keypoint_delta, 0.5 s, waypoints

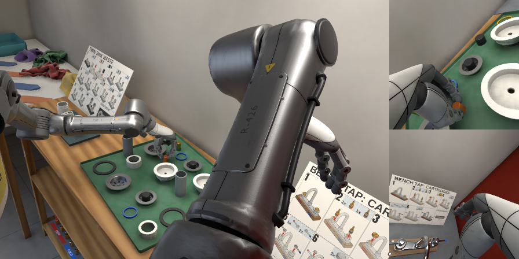R 176 354 446, 0 100 0, 99 0 14, 104, tips 9 -10 133, 25 112 135, 7 113 135, -11 113 131. L -76 808 1139, 0 100 0, -93 0 -36, 10, tips 16 -37 134, 26 -63 136, 7 -62 135, -11 -44 64. Base. Camera 843, 3 51 86, 100 -5 0

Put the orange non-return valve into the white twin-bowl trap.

R500500500500500500500500500 L492460505510500502492500496t501488496i499506498m500505498r500498497 B500500500
